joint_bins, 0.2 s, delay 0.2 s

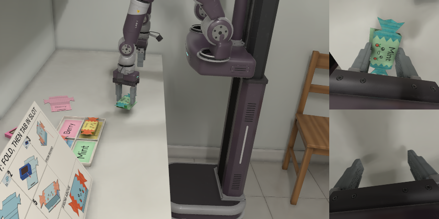R joints 5 36 14 126 3 3 -3, 352 -214 82, 1 0 -100, 7 100 0, 94. L joints 3 28 40 97 1 16 -116, 399 205 66, -1 0 -100, 93 -36 0, 50. Torso joints 709. Base. Camera 310 1526 712, -5 -89 -46, -100 2 7

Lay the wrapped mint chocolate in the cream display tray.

130 128 129 127 136 128 118 255 127 127 128 129 126 128 131 128 128 129 166 128
